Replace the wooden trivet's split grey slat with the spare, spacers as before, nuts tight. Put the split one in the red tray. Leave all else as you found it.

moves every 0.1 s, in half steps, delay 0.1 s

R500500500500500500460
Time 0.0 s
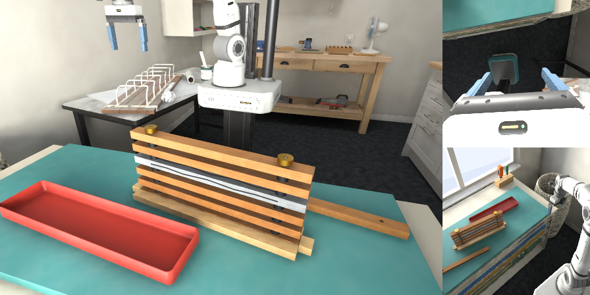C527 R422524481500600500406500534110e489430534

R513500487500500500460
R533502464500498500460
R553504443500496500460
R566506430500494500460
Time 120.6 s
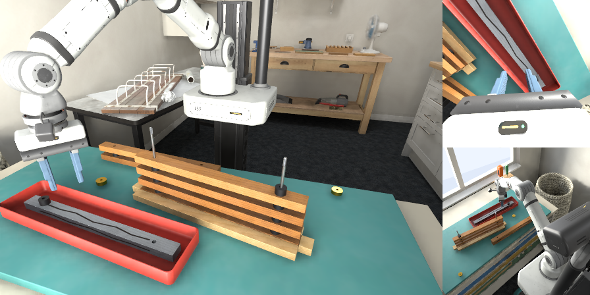C527 R410582368500600500417500444040e449481439

R424524513499512502500
R458512507499508502500
R486504503
hold
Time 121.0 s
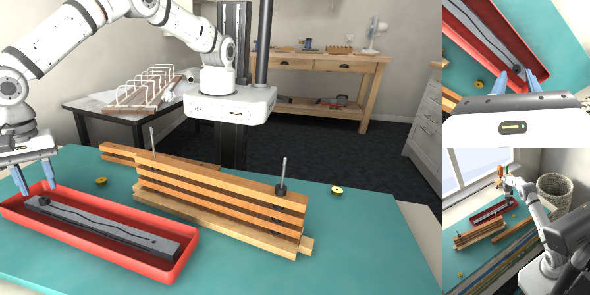C527 R397586370500600500414500450040e443487440

hold
R502518501
R503538502
R501544503
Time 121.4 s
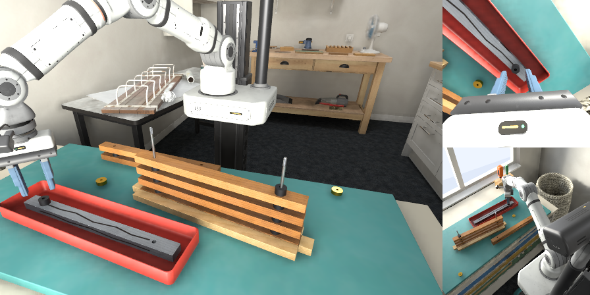C527 R397587370500600500414500450040e443488439

R499534502
R500518500
hold
hold
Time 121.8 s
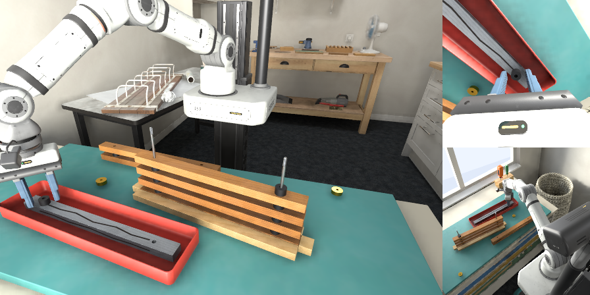C527 R397595370500600500414500450040e442492438

R499500502500500500460
hold
hold
R502498501
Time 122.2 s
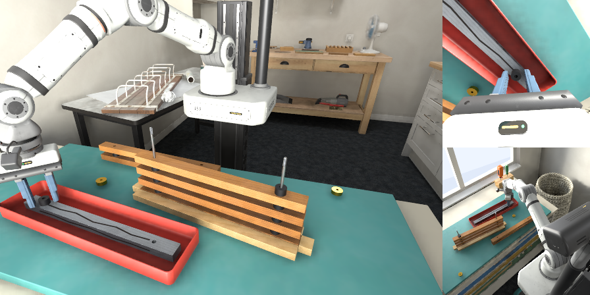C527 R397595370500600500414500450026e442492438

hold
hold
hold
hold
R500482500
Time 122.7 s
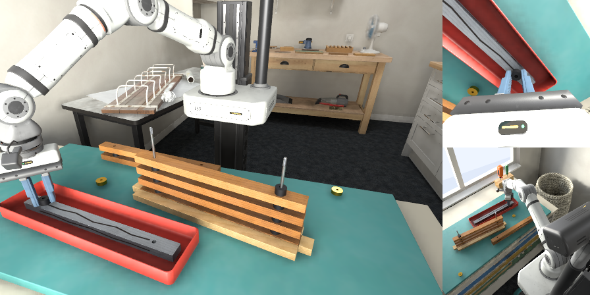C527 R397595370500600500414500450021e442491438

R503460499
R517432503500496500500
R533418508500490500500
R557420514500488500500
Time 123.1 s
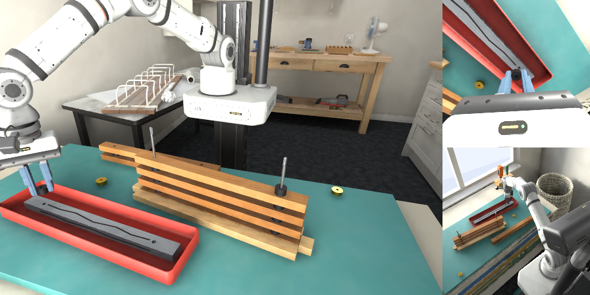C527 R399585371500600500415500448021e444486440

R578432517501488498500
R592440518501488498500
R592442518500488500500
R591440520500490500500
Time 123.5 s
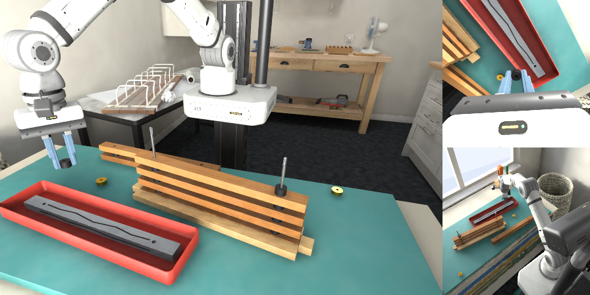C527 R416570374500600500420500440021e454469445

R592440518501490498500
R592442518501488498500
R591442520501488498500
R591440520500488500500
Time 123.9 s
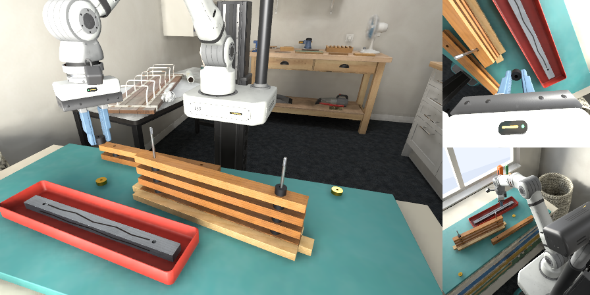C527 R438556379500600500426500433021e469452455

R589442519500488500500
R586452517501488498500
R577466516501490498500
R552500510501492498500
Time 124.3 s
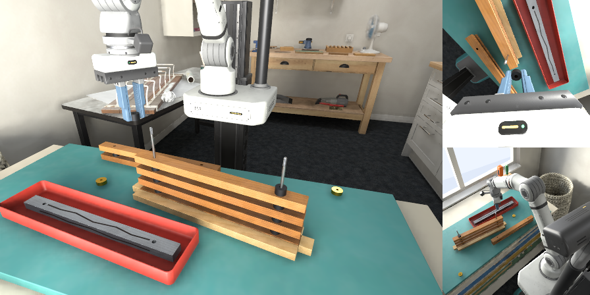C527 R456546383500600500432500427021e479444462

R527530505500492500500
R509532501
hold
R502498501500500500500
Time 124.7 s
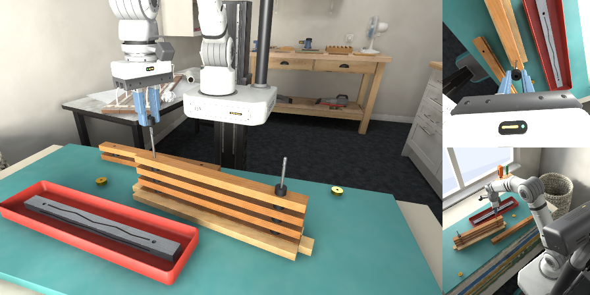C527 R459551384500600500434500425021e480444461

R500498500
R498502499
R500514500
R500522500
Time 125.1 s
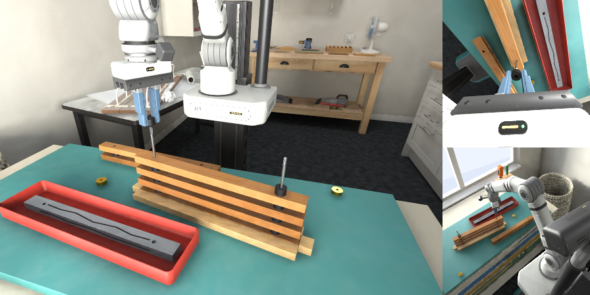C527 R459551384500600500434500425021e480444461

R500518500
hold
hold
hold
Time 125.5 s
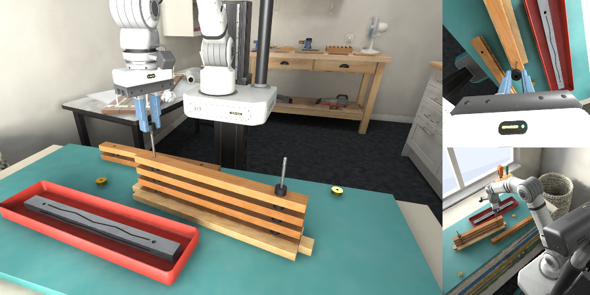C527 R459554384500600500434500425021e480445460

R500532500
R500564500
R500580500
R500576500
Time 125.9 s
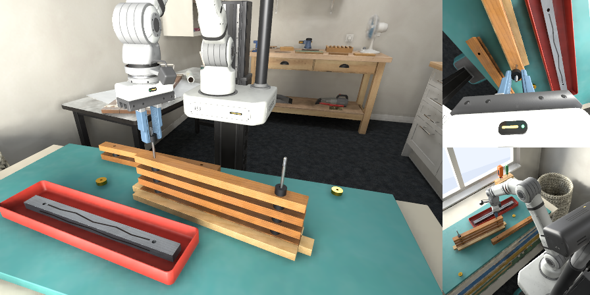C527 R459563384500600500434500425021e479447457

R502548501
R500520500500500500515
hold
hold
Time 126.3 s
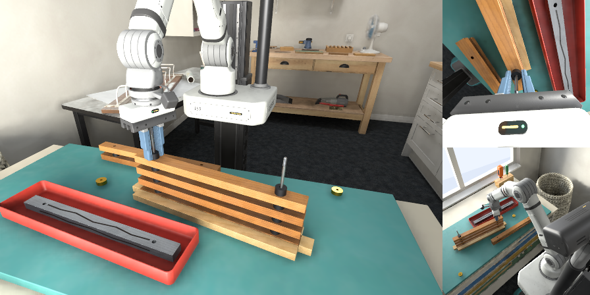C527 R459572384500600500434500425026e478452452

R500500500
hold
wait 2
R502476501
R502452501
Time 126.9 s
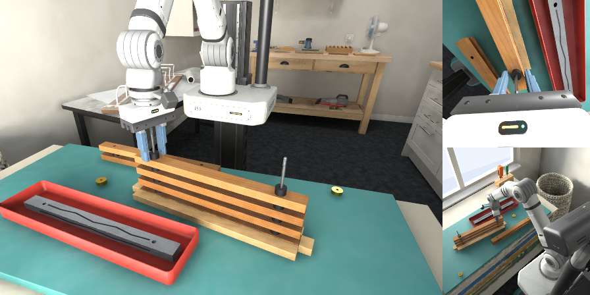C527 R459572384500600500434500425036e478451452

R500438500
R499436502
R500434500
R499436502500498500510
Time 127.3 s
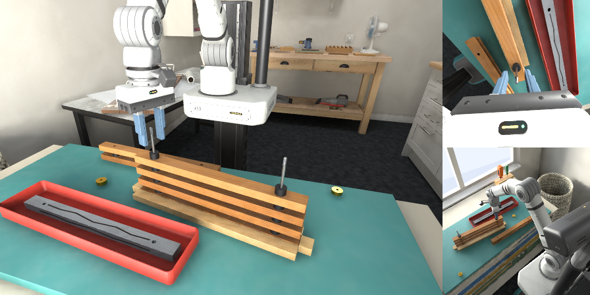C527 R459560384500600500434500425036e479447457

R493444512500492500500
R486458524500488500500
R474494543500486500500
R464532560501484498500
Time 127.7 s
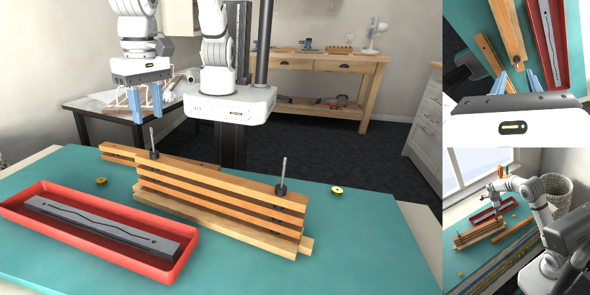C527 R458548386500600500438500421046e480442464

R459554568500484500500
R457558572500484500500
R457558575500484500500
R455558574502484501500
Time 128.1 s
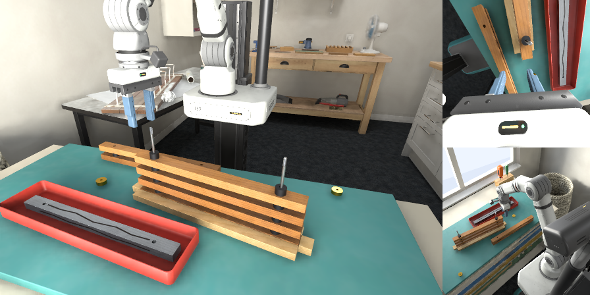C527 R449558400500600500448500415046e476441468

R457558572502484501500
R458556570500484500500
R463550562500486500500
R470540550500488500500
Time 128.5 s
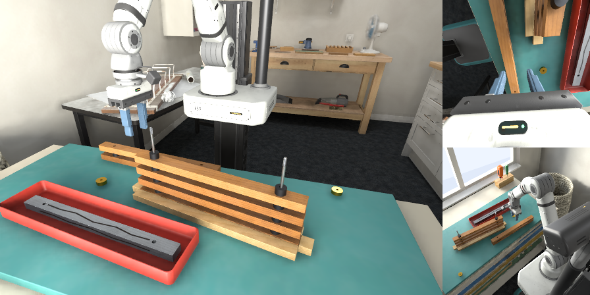C527 R440570415500600500459500409046e469442470

R485522528
hold
hold
hold
